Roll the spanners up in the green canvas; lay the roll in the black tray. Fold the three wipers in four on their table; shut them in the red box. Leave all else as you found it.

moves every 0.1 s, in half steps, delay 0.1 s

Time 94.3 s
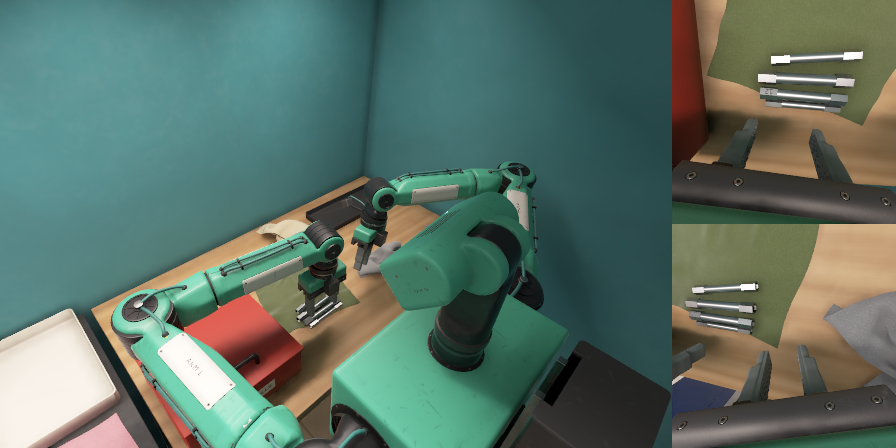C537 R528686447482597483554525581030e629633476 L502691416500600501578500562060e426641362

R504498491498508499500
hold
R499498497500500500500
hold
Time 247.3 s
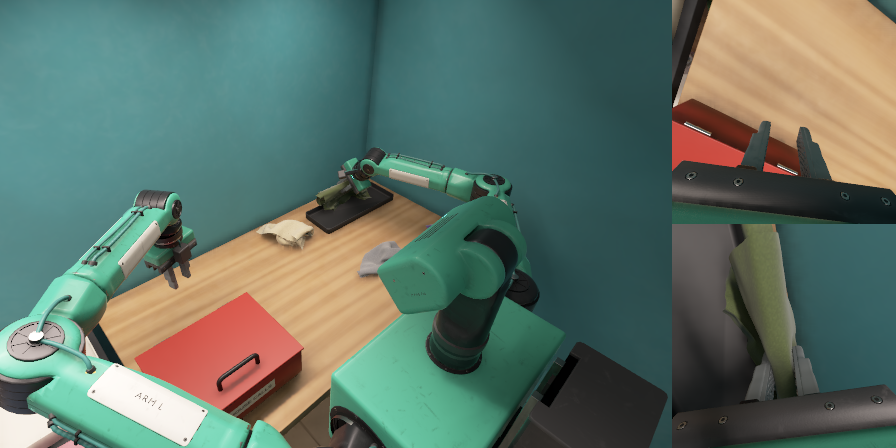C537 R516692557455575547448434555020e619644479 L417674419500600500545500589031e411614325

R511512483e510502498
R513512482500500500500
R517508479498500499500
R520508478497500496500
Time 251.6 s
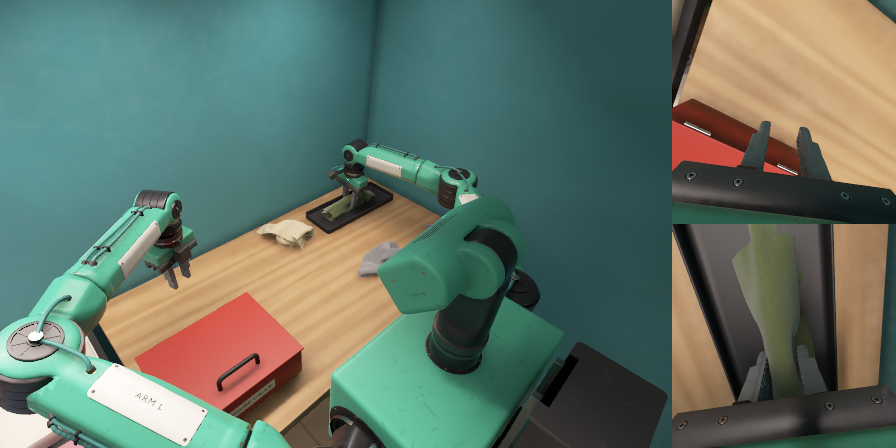C537 R524703549495600505431493572030e594642483 L417674419500600500545500589031e411614325

R499498497500500500507
hold
R501496498
R502494496
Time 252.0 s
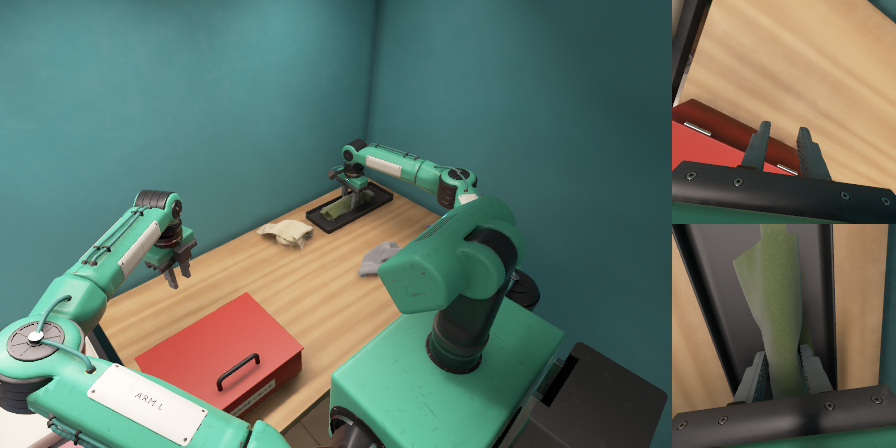C537 R524703550495600504431493572037e594642483 L417674419500600500545500589031e411614325

hold
hold
hold
hold
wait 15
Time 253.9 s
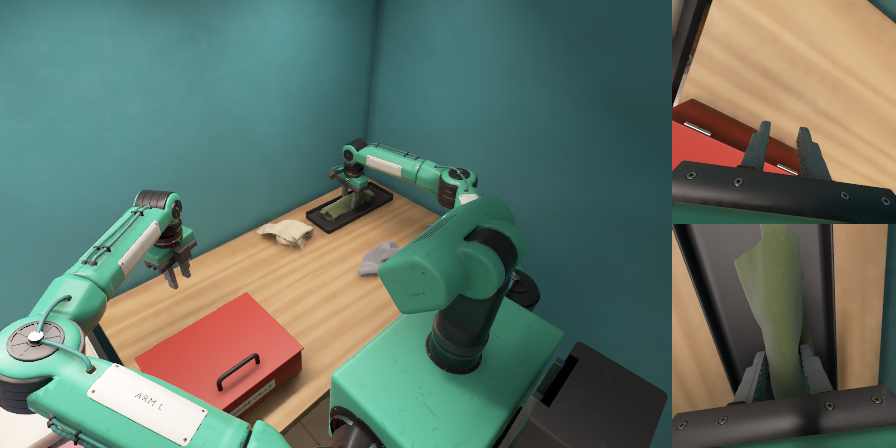C537 R524702549495600505431493572037e594642483 L417674419500600500545500589031e411614325

hold
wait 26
R499498497502500501507
hold
hold
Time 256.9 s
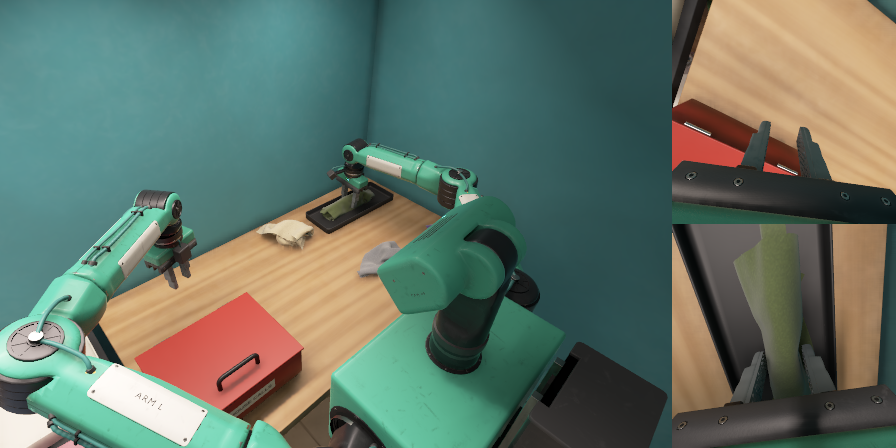C537 R524703550495600505431493572044e595642483 L417674419500600500545500589031e411614325

R502498496
R502498496500500500507
hold
hold
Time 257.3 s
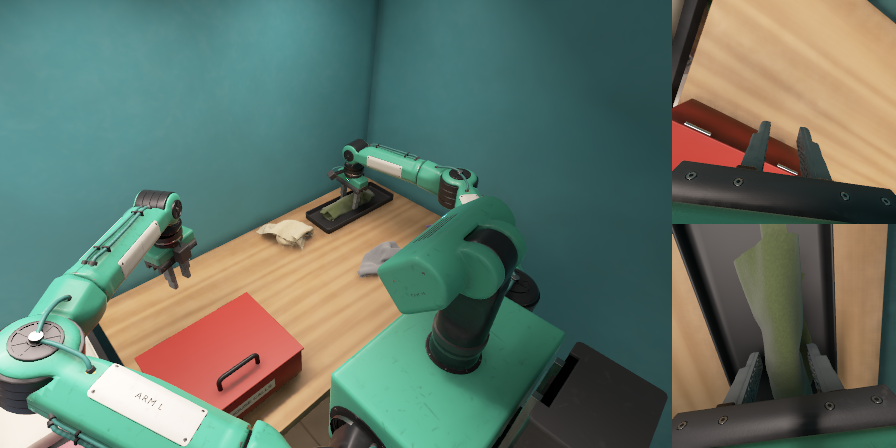C537 R524703549495600505431493572051e595642483 L417674419500600500545500589031e411614325

hold
R501496498500500500507
hold
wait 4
R500488496
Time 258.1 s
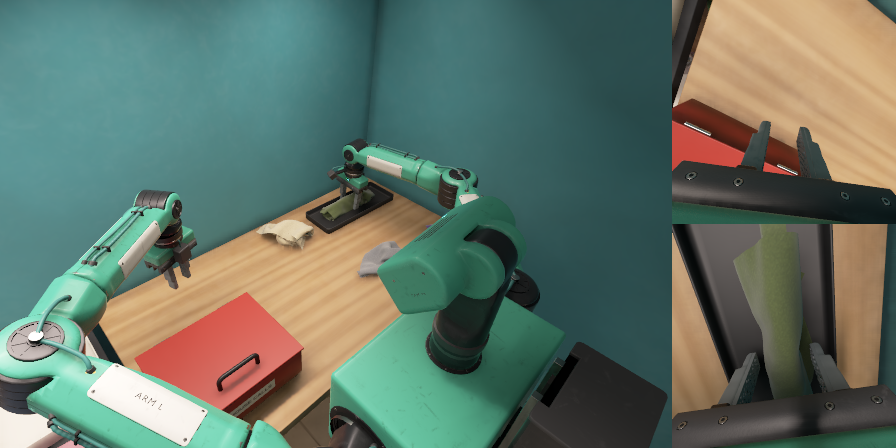C537 R524703550495600505431493572058e595642483 L417674419500600500545500589031e411614325

R500474496
R502454496502500501504
R502438496e497472496
R506432492503504504500
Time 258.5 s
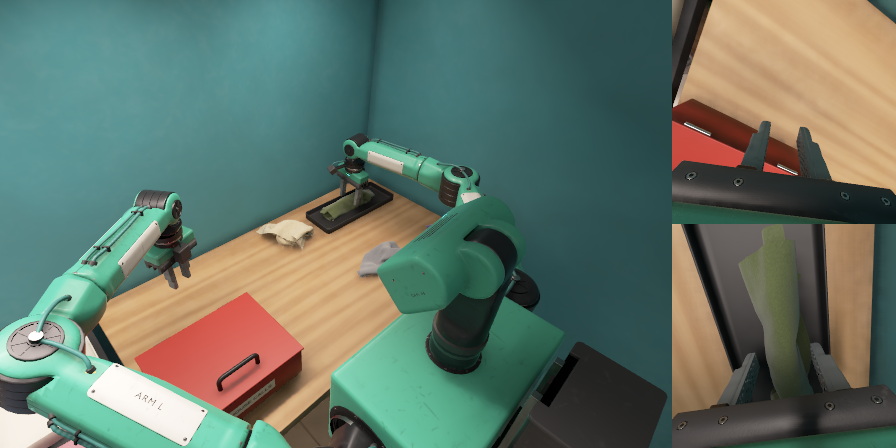C537 R524694549494600506431492572062e596638483 L417674419500600500545500589031e411614325

R512432484505508504500
R520442477505510504500
R528450471503508504500
R528462471503506504500
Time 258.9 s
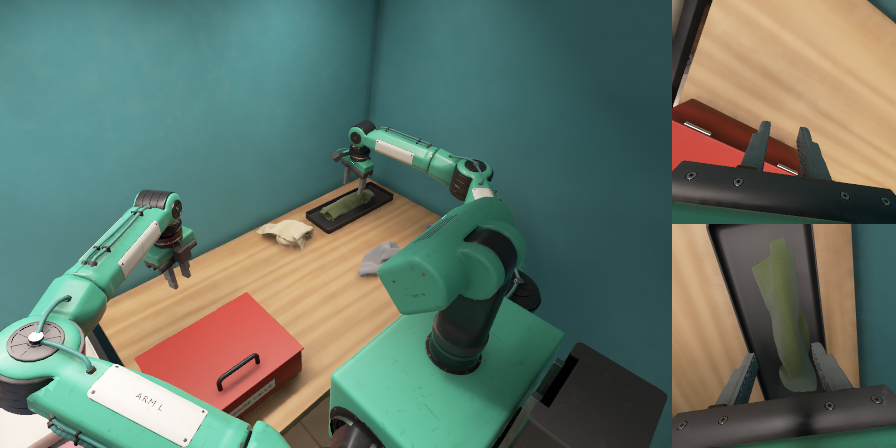C537 R528682545492599509436488576062e605633482 L417674419500600500545500589031e411615325

R521472475501506503500
R512484484499504502500
R504492491
R500496496
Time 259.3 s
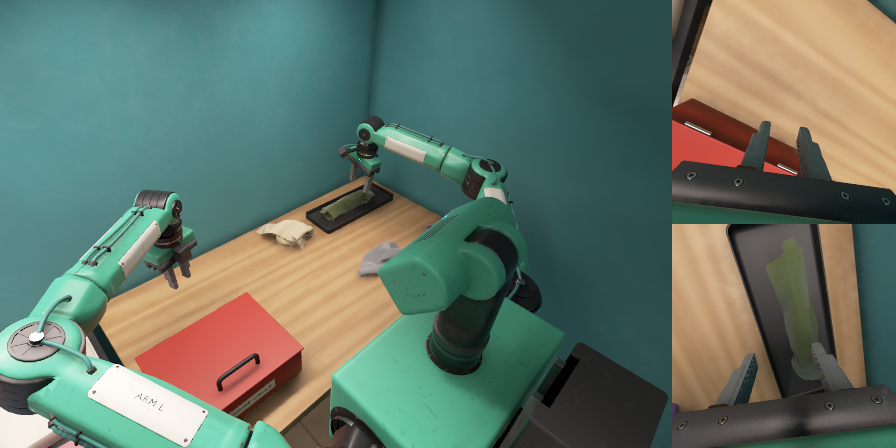C537 R531678542490599510439486578062e610633481 L417674419500600500545500589031e411615325

hold
hold
R506496487500508500500
R511494478500518500496
R518492469498526499500e521490494
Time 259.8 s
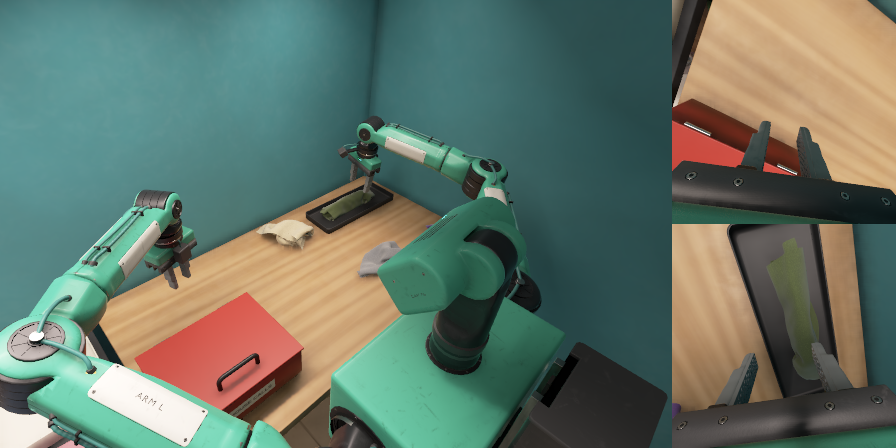C537 R532678541491599510442487580062e612633480 L417674419500600500545500589031e411615325

R522492460496534500494e525492494
R522492455496538500500
R524492456496538500497
R522492455496538500500
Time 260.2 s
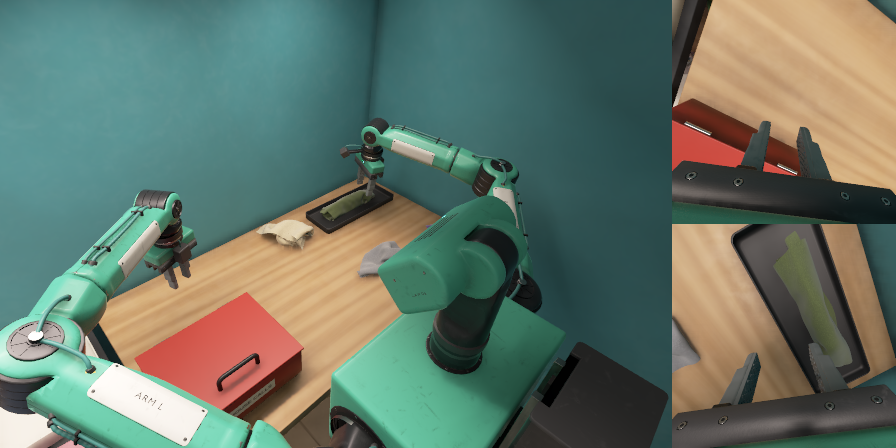C537 R536677532493599510464489593053e619632478 L417674419500600500545500589031e411614325

R522494455494538499500
R523496453494538499500
R522496455496538500496
R521494452496538500500
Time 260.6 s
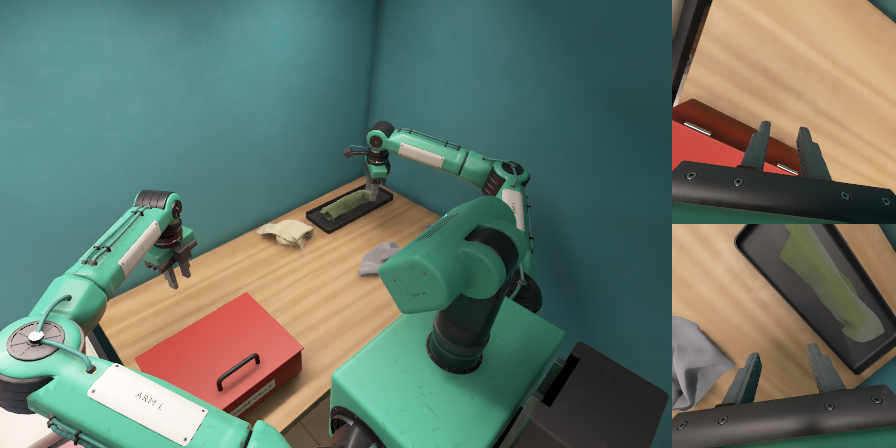C537 R541676523496600508492492599049e626633477 L417674419500600500545500589031e411614325

R521494452496536500497
R521496452494538499500e520494492
R521496452494538499500e517496493
R521496452496538498500e520500492
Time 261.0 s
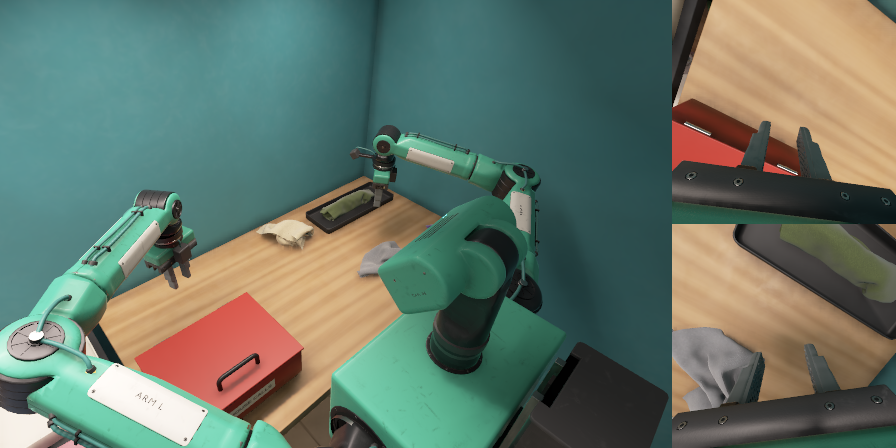C537 R545676513498600505520496598046e632632474 L417674419500600500545500589031e411614325

R519498452496538498495
R519498452494538499500
R519498452494538499500
R519498452496538500500
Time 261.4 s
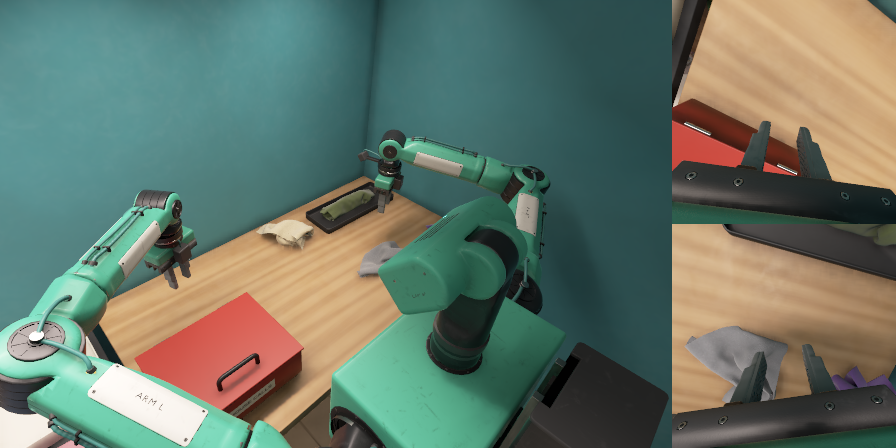C537 R549676504500600502547498588041e637634472 L417674419500600500545500589031e411614325

R520498450497538501496
R519498452497536501500
R519500452500538500500
R518504451500538500500
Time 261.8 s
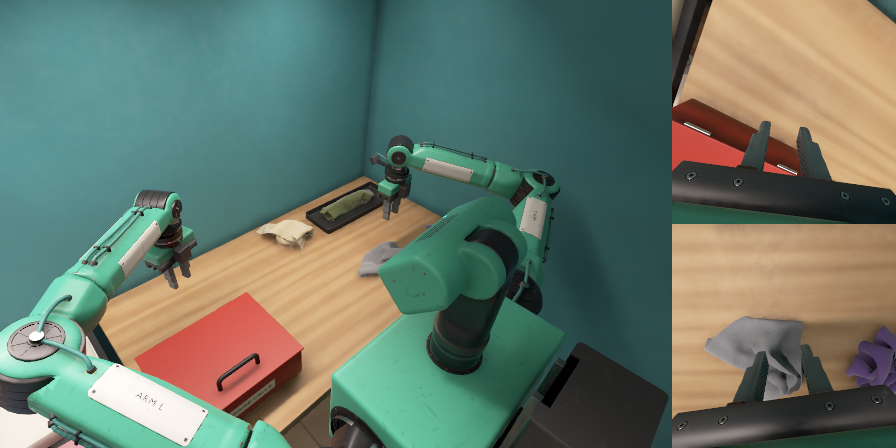C537 R553676493500600500570500571037e643635469 L417674419500600500545500589031e411614325

R518508451500538500496
R518510451498538499500
R518510451498538499500
R518512451500538500500
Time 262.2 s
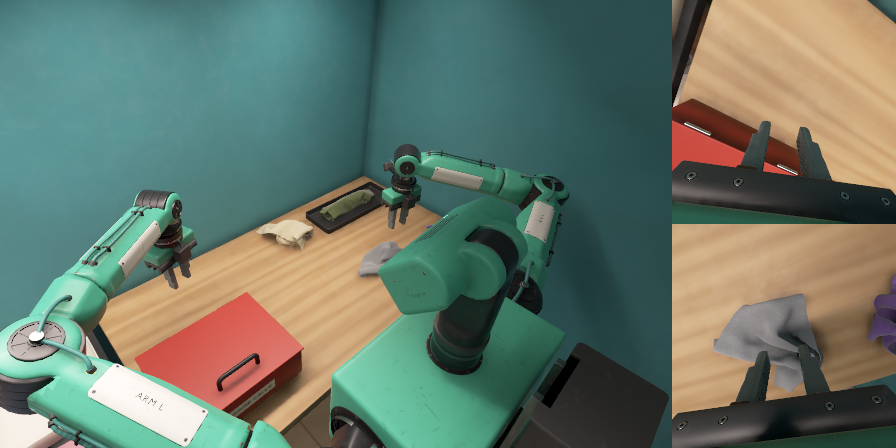C537 R557678483500600500587500549033e648637466 L417674419500600500545500589031e411615325

R518514449500538500497
R517516448500538500500
R517518448499538502500
R516518450499538502500
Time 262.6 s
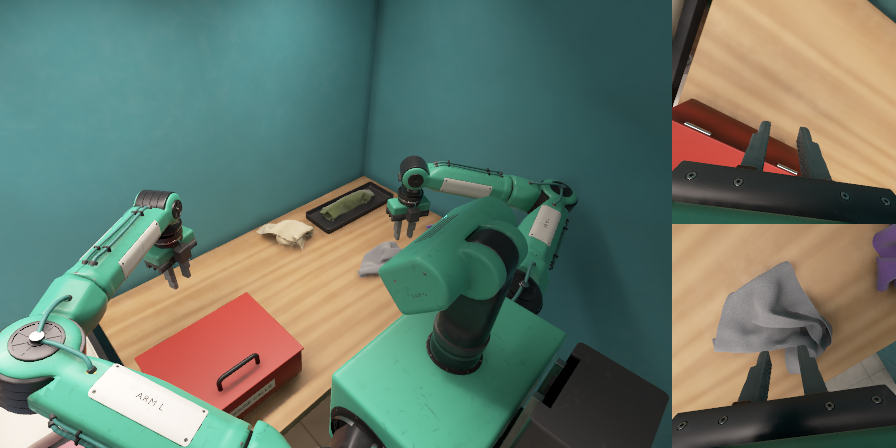C537 R561682472500600501598500522030e653640463 L417674419500600500545500589031e411615325

R516520450500538500496
R515522447500538500500
R517522448500536500500
R515518452500534500500
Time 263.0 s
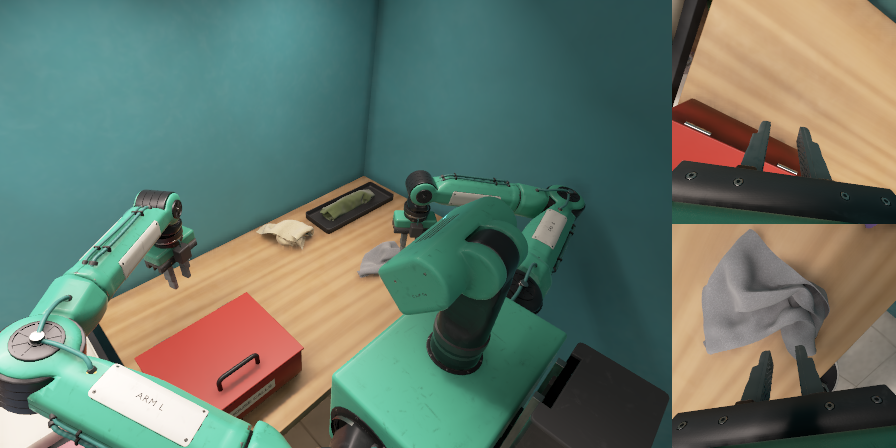C537 R564687462500600501600500493026e657642460 L417674419500600500545500589031e411615325

R511516459500530500500
R509512469500522500500
R506508478498516499497
R504504487
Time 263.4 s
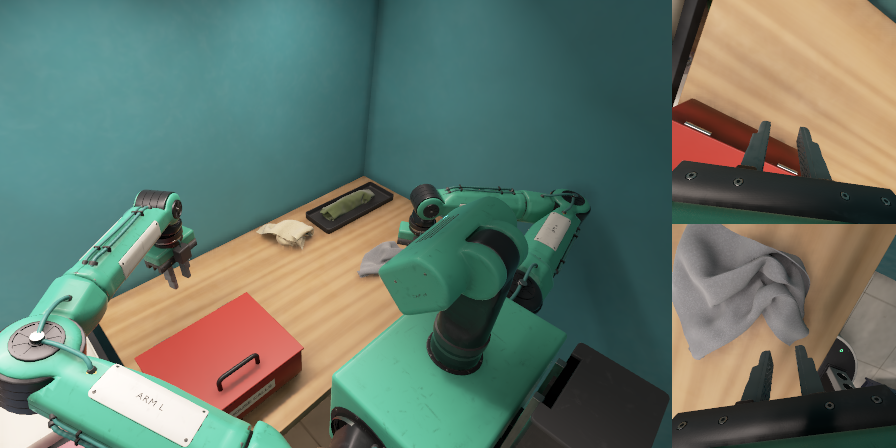C537 R566690454500600501596500473024e658643459 L417674419500600500545500589031e411615325

R501500494
hold
hold
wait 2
R504512497502504501500
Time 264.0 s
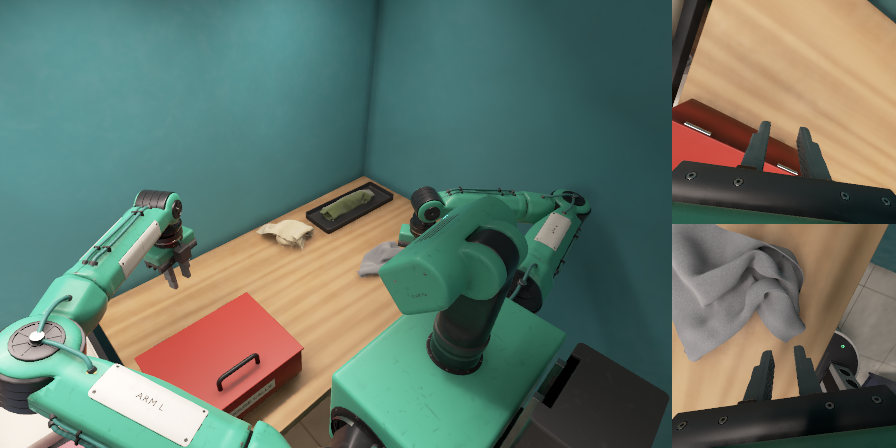C537 R567691453501600500596499472023e658643459 L417674419500600500545500589031e411615325

R505526498502510501500
R506542496500514500500
R506554496500518500500
R505554498500514500500
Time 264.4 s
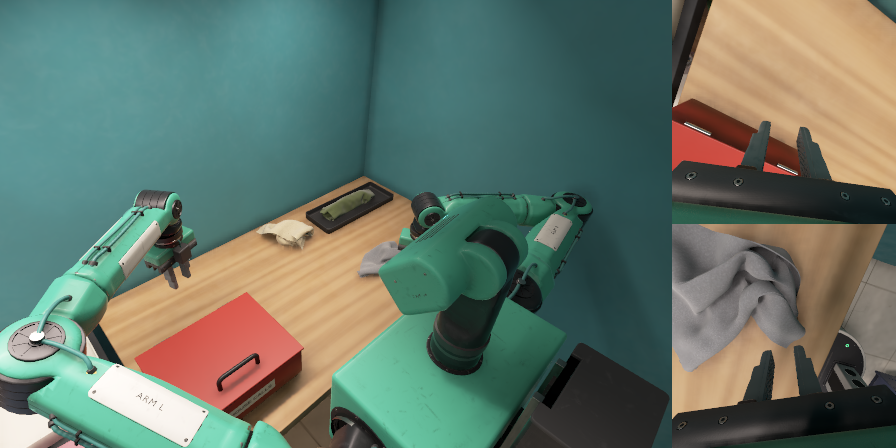C537 R568698453501600500593499464023e660644457 L417674419500600500545500589031e411615325

R504546497500510500500
R501534498
R499522497
R499510497502500501497
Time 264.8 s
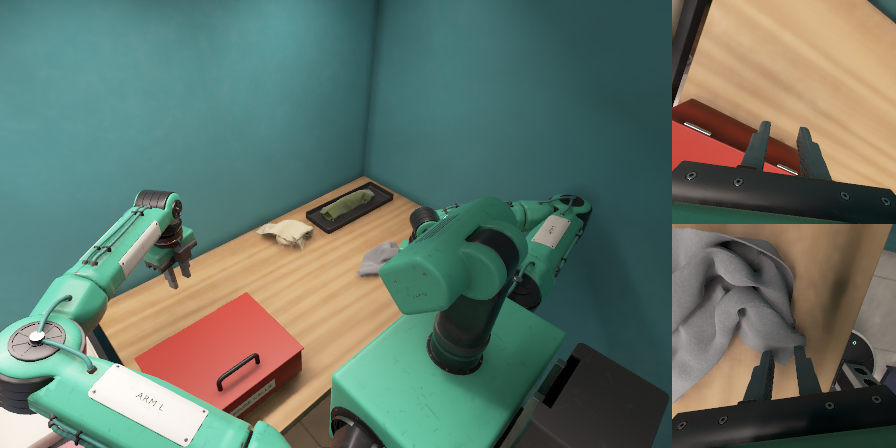C537 R568707453501600500591499458023e660645457 L417674419500600500545500589031e411615325

R500504496499500502490
R501504498500500500505
R501504498500500500509
hold
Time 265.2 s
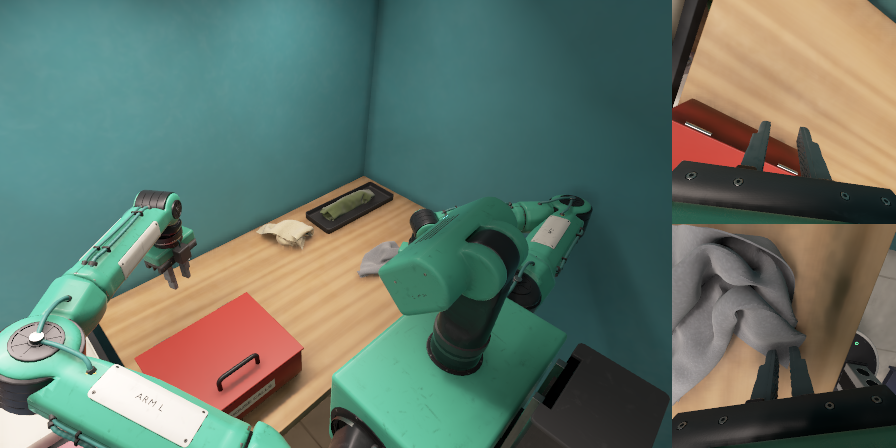C537 R568708453500600501591500458023e660645457 L417674419500600500545500589031e411615325

hold
hold
R502502496498500499494
hold
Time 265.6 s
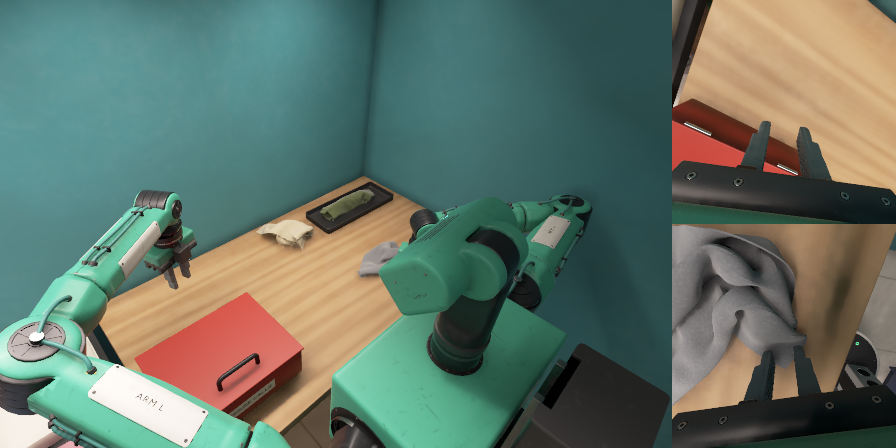C537 R568708453500600500591500458016e660645457 L417674419500600500545500589031e411615325

R501502498500498500496
hold
hold
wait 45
R502502496498500499496
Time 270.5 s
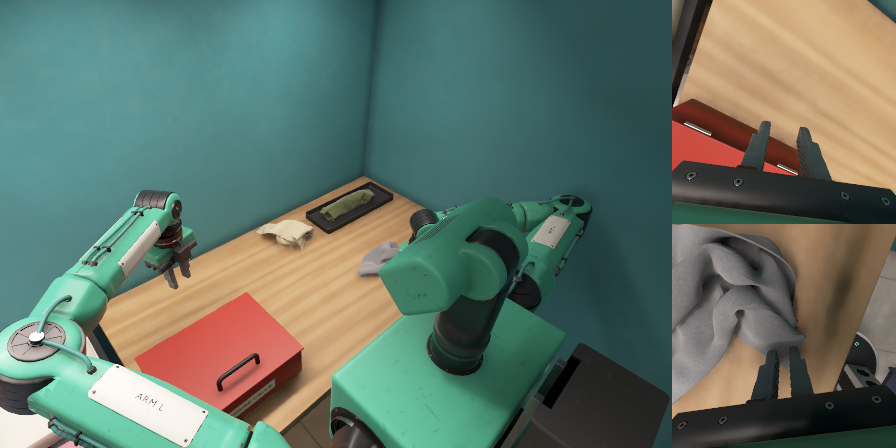C537 R568708453500600500591500458012e660645457 L417674419500600500545500589031e411615325

hold
hold
R501502498500500500497
hold
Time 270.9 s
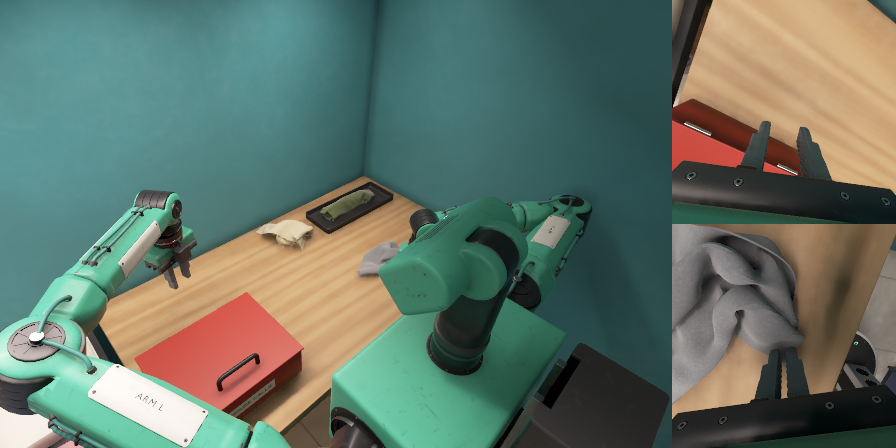C537 R568708453500600500591500458000e660645457 L417674419500600500545500589031e411615325

R501504498501500498507
hold
hold
R502502496500500500497
